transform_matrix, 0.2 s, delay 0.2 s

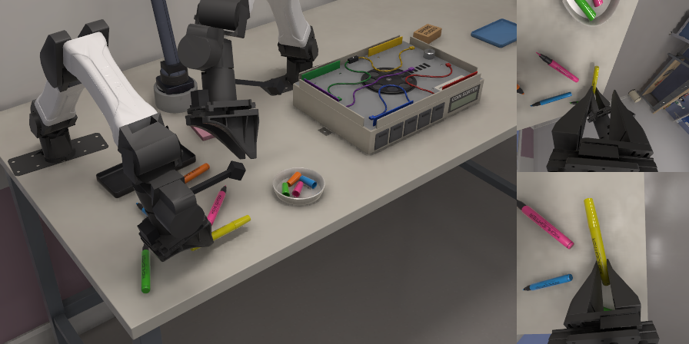R 488 -168 30, -7 25 -97, 99 14 -3, 14. L 428 -50 130, 51 -21 -83, 86 12 50, 34. Camera 1299 -520 822, -70 39 -60, 50 86 -2
right matrix: -0.126 0.990 -0.067 0.488 0.959 0.138 0.248 -0.168 0.254 -0.033 -0.967 0.030; gripper: 0.014
left matrix: 0.002 0.859 0.513 0.428 0.969 0.125 -0.213 -0.050 -0.246 0.497 -0.832 0.130; gripper: 0.034

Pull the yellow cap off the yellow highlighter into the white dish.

right matrix: -0.127 0.990 -0.065 0.467 0.960 0.139 0.243 -0.154 0.250 -0.031 -0.968 0.084; gripper: 0.004
left matrix: -0.007 0.862 0.507 0.433 0.970 0.129 -0.206 -0.059 -0.243 0.490 -0.837 0.125
